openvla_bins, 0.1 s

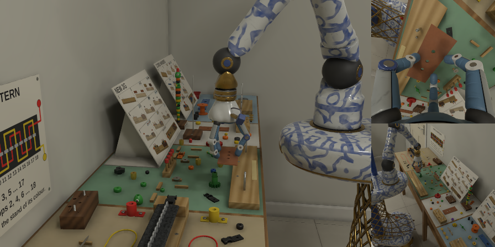R 108 77 1129, 0 96 27, -99 -4 14, 53, tips 0 -38 146, 27 18 145, -27 17 145. Base. Camera 503, -1 -96 -27

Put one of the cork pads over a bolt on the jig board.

130 131 129 128 128 128 68 128 128 128 128 128 128 128 128 128 128 128 128
